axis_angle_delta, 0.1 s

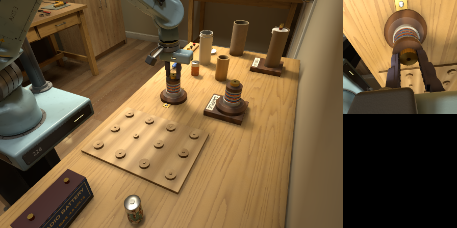R 472 330 98, 0 1 -100, 100 5 0, 27. Camera 785 -280 473, -35 69 -63, 90 44 -2

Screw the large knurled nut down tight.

position: 0.2 0.7 0.0; rotation: 0.00 0.02 -1.00 26.0; gripper: 0.0
